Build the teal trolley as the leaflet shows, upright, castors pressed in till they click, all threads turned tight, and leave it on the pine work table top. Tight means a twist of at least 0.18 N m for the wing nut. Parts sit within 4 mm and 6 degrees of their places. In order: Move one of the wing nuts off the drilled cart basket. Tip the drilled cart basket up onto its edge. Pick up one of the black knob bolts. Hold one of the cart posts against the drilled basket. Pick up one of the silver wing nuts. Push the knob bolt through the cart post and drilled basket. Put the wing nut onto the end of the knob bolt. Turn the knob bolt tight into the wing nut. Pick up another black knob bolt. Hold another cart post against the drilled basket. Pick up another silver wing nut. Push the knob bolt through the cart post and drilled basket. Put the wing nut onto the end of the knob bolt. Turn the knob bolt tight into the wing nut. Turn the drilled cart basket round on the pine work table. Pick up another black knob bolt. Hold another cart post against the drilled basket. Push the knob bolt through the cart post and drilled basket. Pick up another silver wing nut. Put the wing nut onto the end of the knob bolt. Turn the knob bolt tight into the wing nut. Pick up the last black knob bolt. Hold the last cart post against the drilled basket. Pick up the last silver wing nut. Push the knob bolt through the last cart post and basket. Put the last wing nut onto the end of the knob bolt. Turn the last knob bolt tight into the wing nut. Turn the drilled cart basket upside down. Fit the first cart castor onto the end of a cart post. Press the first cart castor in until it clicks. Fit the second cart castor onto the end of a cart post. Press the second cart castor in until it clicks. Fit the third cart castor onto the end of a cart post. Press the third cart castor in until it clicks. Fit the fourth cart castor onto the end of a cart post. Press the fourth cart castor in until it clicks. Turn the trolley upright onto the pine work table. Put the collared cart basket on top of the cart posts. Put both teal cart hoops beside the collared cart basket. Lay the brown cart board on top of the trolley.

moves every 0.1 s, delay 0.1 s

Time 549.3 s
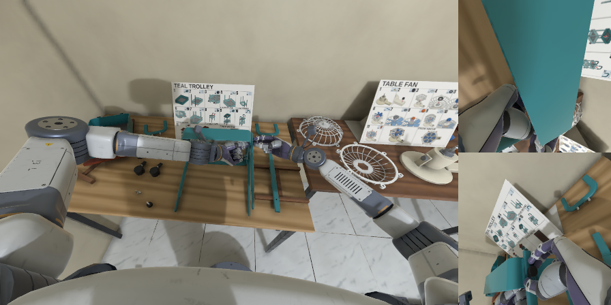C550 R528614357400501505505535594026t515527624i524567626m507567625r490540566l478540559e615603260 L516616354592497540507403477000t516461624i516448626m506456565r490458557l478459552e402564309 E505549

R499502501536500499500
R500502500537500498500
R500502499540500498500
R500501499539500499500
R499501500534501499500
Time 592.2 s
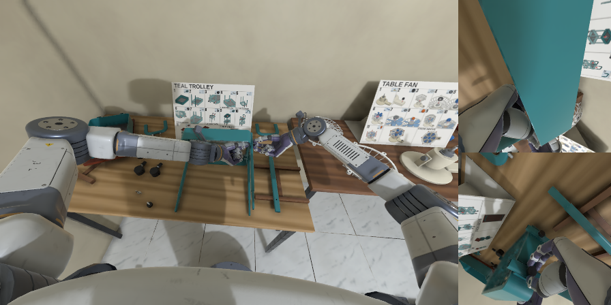C550 R527615357400500506500600498014t513532624i524560625m506562625r490542556l478542551e611589279 L517616354592497540507403477000t517461625i517449626m506455562r490457556l478458551e402564309 E505549

R499500499452499503500t505510497r499501500
R499500500458500502500
R499500500466500502500t508510497
R499500500479500502500
hold
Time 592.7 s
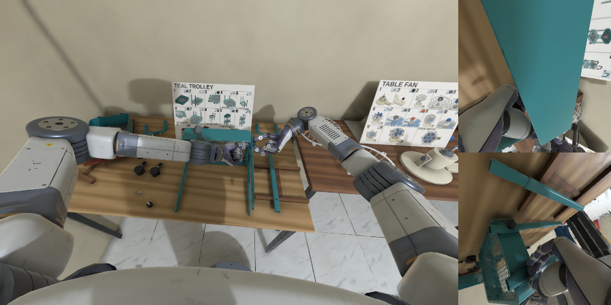C550 R527615357400500506496565424013t511533624i524561625m506559624r489543556l478542551e595586294 L517616354592497540507403477000t517461625i517449626m506455562r490457556l478458551e403564309 E505549

R500501501t509510498i498494498m500499500
Lt500484494
Rt508508498
Rt503503499i500497499m500499500
Rt500499500i500501500m500501500
Rt500497500i500503500m500503500
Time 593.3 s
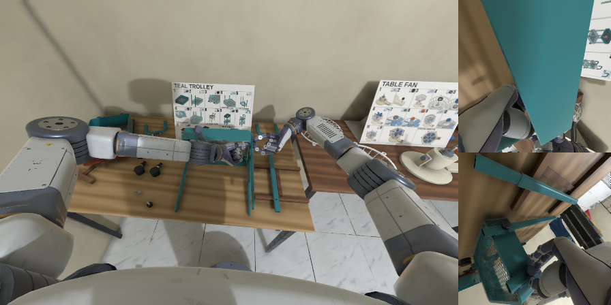C550 R527615357400500505496563422013t510532624i524562625m506559624r489543556l478542551e594586295 L517616354592497540507403477000t517461625i517449626m506455562r490457556l478458551e402564309 E505549

Rt501496500i500505500m500505500
Rt501497500
hold
Rm500502500
hold
R500500500510500499500m500502501e510497496
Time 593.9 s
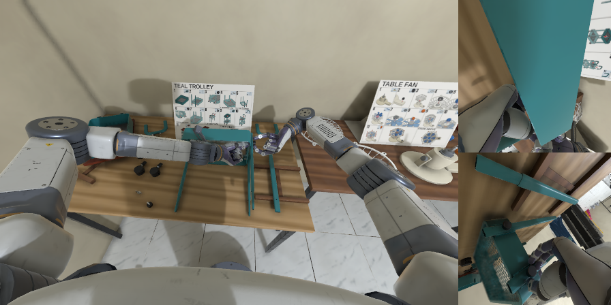C550 R527615357400500506496563422022t511528624i524567625m506564623r489543556l478542551e594586295 L517616354592497540507403477000t517461625i517449626m506455562r490457556l478458551e402564309 E505549

R500500500523500499500
R501500500536500498500
R500501500545500497500m500502501
R500500500550500497500
R500500499550500497500e530508467
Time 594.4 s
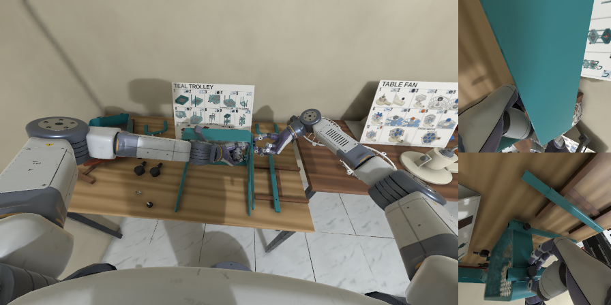C550 R527615357400500505499596471023t511528624i524567625m505565624r489543556l478542551e605588287 L517616354592497540507403477000t517461625i517449626m506455562r490457556l478458551e402564309 E505549

R501499500551501497500t502499500m500501500r500498503l501498504
R501500500551501498500t503499500r500499503l500499503
R501500500551500498500m501501500r500498506l501498506
R501500500550500497500t502499501i499500500m501501501r500500504l500500503
R501500500545501498500r500500503l500500503
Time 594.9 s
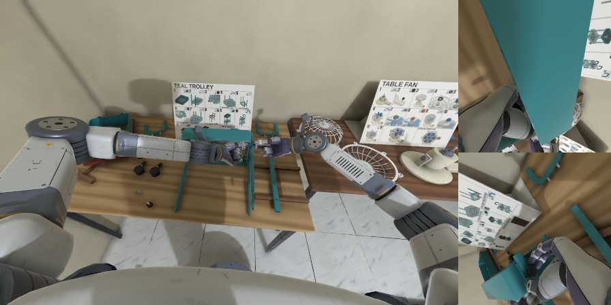C550 R527615357400500504503579562025t514527624i524567625m506566624r490541561l478540556e616595269 L517616354592497540507403477000t517461625i517449626m506455562r490457556l478458551e402564309 E505549

R499500500541501499500r500500502l500500502
R498499500538500499500
R498498501537500499500r500500502
R498501500535500498500i501499500r500499501l501500501
R498502500535501499500
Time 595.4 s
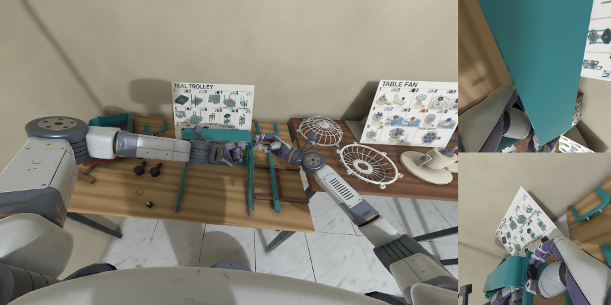C550 R528614357400501505505516599025t515526625i523567625m506567625r490541564l478539558e608613256 L516616354592497540507403477000t517461625i517449626m506455562r490457556l478458551e402564309 E505549

R498502500537500499500r500499501
R498503499538500499500
R498502500537500499500
R498502499534500499500
R498500499524499500500
